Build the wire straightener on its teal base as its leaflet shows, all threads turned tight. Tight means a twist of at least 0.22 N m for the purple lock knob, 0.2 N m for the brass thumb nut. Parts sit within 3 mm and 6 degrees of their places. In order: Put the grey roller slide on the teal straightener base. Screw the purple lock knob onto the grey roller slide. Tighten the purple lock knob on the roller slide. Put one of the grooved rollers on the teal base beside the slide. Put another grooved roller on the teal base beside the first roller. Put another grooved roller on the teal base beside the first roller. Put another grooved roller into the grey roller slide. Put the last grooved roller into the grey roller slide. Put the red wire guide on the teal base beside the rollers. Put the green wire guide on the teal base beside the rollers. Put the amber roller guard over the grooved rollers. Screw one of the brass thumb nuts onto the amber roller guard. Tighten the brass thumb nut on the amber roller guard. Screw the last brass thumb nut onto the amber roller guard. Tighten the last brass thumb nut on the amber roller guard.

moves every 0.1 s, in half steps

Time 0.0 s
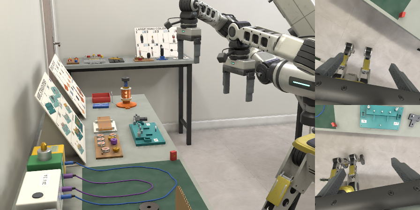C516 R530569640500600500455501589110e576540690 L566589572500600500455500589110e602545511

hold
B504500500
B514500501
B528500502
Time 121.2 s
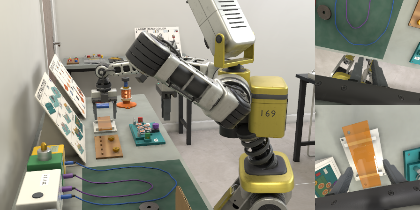C516 R440639673500600500599500516073e512577669 L506601553500600501483499599021e494538482

L506496481
hold
hold
R495514496
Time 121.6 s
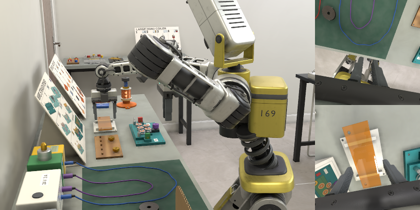C516 R440638673500600500599500516073e512577669 L506600551500600500483500599021e495538480

R492526493500498500500
R494532495
R497528500
R500520500
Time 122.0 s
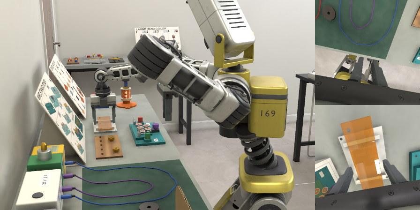C516 R439644672501600500599499517073e510580667 L506600551500600500483500599021e494538480

hold
hold
R500500500500500500460
R500500500500500500460
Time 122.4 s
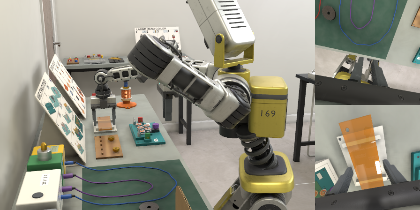C516 R439645672500600500599500517071e510580667 L506600551500600500483500599021e494538480

R500500500500500500460
R500500500500500500490
R500496500500500500490
R500480500500500500490
R502458499
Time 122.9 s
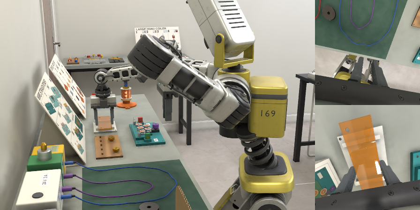C516 R439644672501600500599499517057e510580667 L506600551500600500483500599021e494538480

R516438491
R535432479
R560452463e555458551 L500500500
R578478450
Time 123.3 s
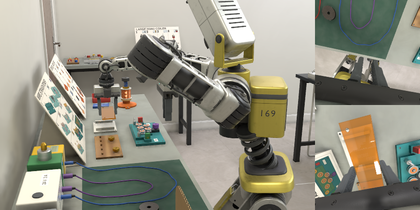C516 R446632668500600501599500517057e518572674 L506600551500600500483500599021e494538480

R588496445
R590500444
R592502442
R588502445
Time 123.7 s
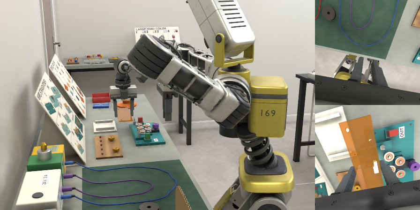C516 R465631656500600501599500517057e531569684 L506600551500600500483500599021e494538480

R580504451
R568506457
R547512470
R529518481
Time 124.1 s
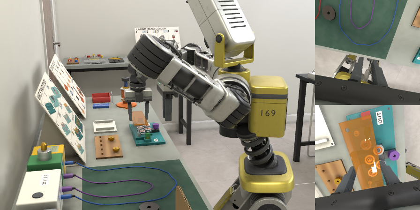C516 R479632648500600501599500517057e539570688 L506600551500600500483500599021e494538480

R513514491
R505506496
hold
hold
hold
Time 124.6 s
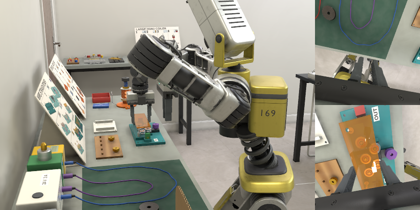C516 R481634646500600501599499517057e539571688 L506600551500600500483500599021e494538480

R498504501
R498510501
R500512500
R500510500
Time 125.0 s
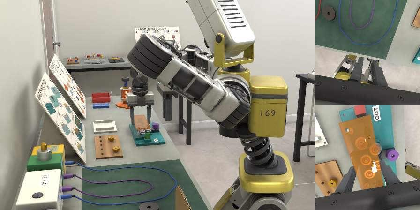C516 R481636647500600501599499517057e539572688 L506600551500600500483500599021e494538480

R502510499e500498500
R500512500e500496500
R500510500
R500510500
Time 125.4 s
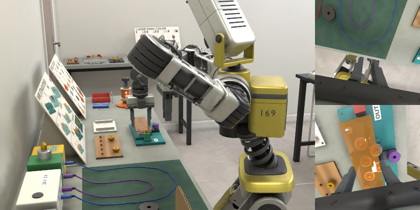C516 R481639647500600501599499517057e539572688 L506600551500600500483500599021e494538480

R500512500
R500510500
R500506500
hold
hold
R500500500
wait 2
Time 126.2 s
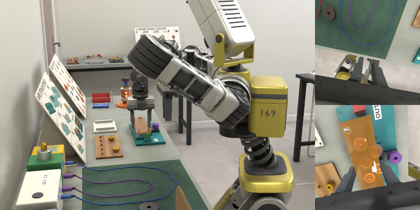C516 R481640647500600501599499517057e539572688 L506600551500600500483500599021e494538480

hold
R500500500500500500510
R500500500500500500508
hold
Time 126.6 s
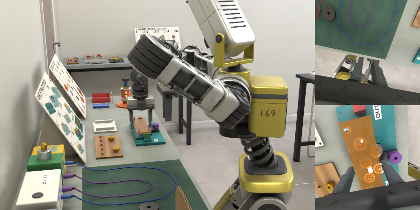C516 R481640647500600501598499517065e539572688 L506600551500600500483500599021e494538480

hold
R500494500
R500478500
R491464494498496501500
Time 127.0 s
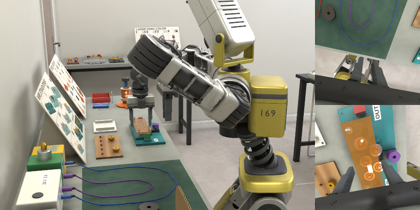C516 R481638647500600501599500517065e539572688 L506600551500600500483500599021e494538480

R470456483500486500500
R446462470500476500470
R428480459500466500500
R418496453500460500500
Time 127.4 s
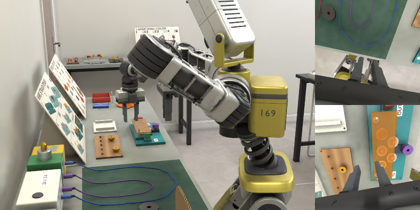C516 R469631639500600500593500537035e529569683 L506600551500600500483500599021e494538480

R416504453500456500500
R418512456500458500500
R430524462501468502500
R450536472501482502500
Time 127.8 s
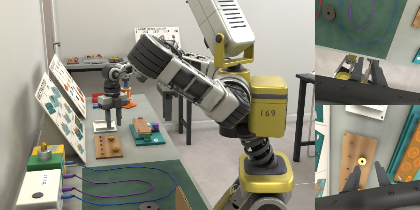C516 R453634630501600500580499560035e514571671 L506600551500600500483500599021e494538480

R475540486501492502500
R493534498e492510493
R501518502e500500500
R500504500498500501500
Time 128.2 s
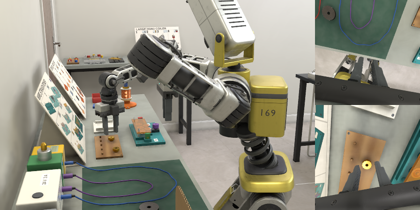C516 R451640629500600501579499561035e511573668 L506600551500600500483500599021e494538480

R500500500
hold
R500506500
R499516496
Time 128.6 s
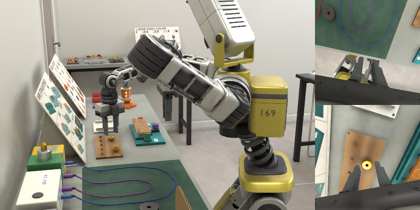C516 R451641629500600500579500561035e511573668 L506600551500600500483500599021e494538480

R500526493
R499530496
R500526500
R500514500
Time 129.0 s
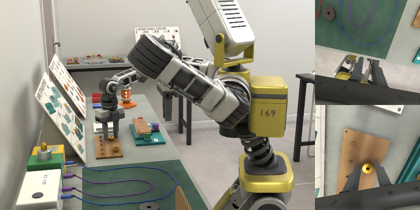C516 R451646628500600500579500561035e511576667 L506600551500600500483500599021e494538480

R500504500500500500465
hold
hold
hold
R500492500
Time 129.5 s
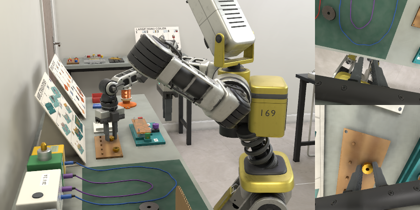C516 R451647628500600500579500561025e510576667 L506600551500600500483500599021e494538480

R500472500
R506448501
R520426500500498500500
R543426501500488500500
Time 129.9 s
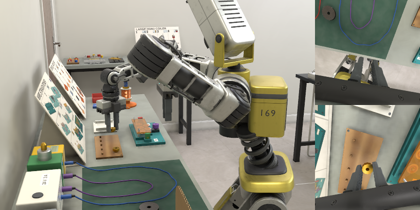C516 R454634628500600500578500563025e512572669 L506600551500600500483500599021e494538480

R576450501500468500500
R597478503500452500500
R598496502499446498500
R584506503500456497500e549496536
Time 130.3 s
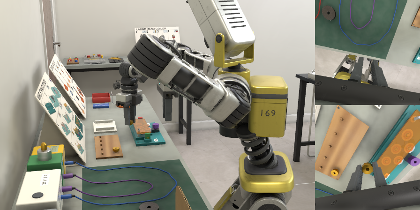C516 R473630629499600500553500585025e524569679 L506600551500600500483500599021e494538480

R558514502500476497500
R534518499
R514512499
hold
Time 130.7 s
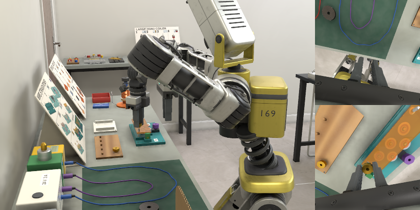C516 R480633630500600500548500588025e528569682 L506600551500600500483500599021e494538480

hold
R500502500
R500506500
R500510500
R500512500
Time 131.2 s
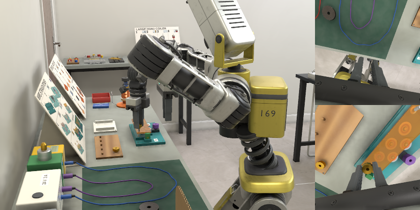C516 R480634630500600500548500588025e528569682 L506600551500600500483500599021e494538480

R500512500
R500510500
R500508500
hold
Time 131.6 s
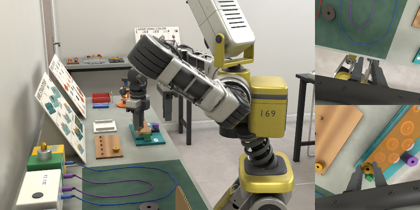C516 R480636629500600500548500588025e528570682 L506600551500600500483500599021e494538480

hold
R498504501500544500500
R498504501500590500500
R498504501501612502500
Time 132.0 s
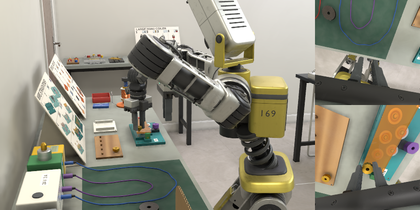C516 R480636629500600500579500561025e528571682 L507600551500600500483500599021e494538480

R500504500501614502500e499494498
R500504500500614500500
R500504500500612500500
R498504501500612500500
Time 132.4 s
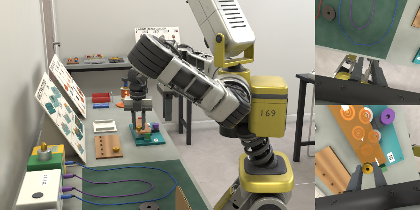C516 R480636630500600500599500484025e528570682 L506600551500600500483500599021e494538480

R498504501500614500500e499496498
R498504501500614500500
R498504501500614500500
R498504501500614500500e499496498
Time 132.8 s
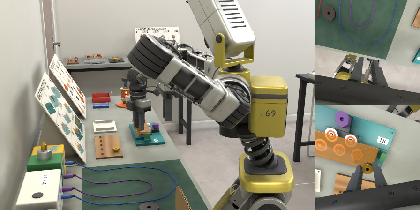C516 R480636629500600500555500417025e528569682 L507600551500600500483500599021e494538480

R498504501500614500500
R498504501500614500500
R498504501500614500500
R498504501500612500500e499494498
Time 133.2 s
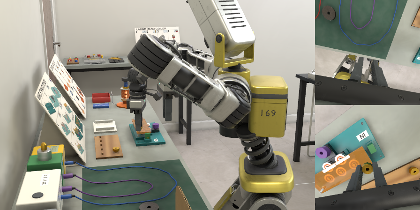C516 R480636629500600500476500403025e528569682 L506600551500600500483500599021e494538480

R498504501500612500500
R498504501500614500500
R498504501500614500500e503492500
R498504501500614500500
